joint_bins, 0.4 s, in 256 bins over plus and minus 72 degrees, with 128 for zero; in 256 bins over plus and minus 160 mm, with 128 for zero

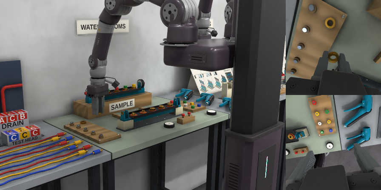R joints 28 31 13 113 0 24 -28, 377 -356 1076, 0 0 -100, 0 -100 0, 94. L joints 7 57 39 63 -2 20 10, 480 241 877, 2 1 -100, 26 -97 -1, 26. Torso joints 883. Base. Camera -739 1107 1298, 71 -66 -23, -68 -73 0

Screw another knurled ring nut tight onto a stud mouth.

128 128 128 128 128 128 128 255 109 110 138 146 130 118 199 0 128 128 128 128
